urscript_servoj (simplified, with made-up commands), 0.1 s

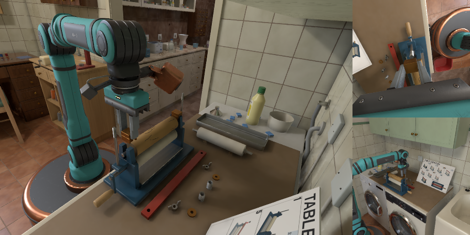R joints 41 -4 92 0 92 -102, 474 -363 226, 0 0 -100, -87 49 0, 31. Base. Camera 626 -764 510, -6 87 -49, 99 10 7
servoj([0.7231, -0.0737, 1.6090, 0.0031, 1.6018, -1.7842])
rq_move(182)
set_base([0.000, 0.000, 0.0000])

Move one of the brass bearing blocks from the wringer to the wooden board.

servoj([0.6694, 0.0168, 1.5004, 0.0026, 1.6216, -1.7315])
rq_move(255)
set_base([0.000, 0.000, -0.0001])
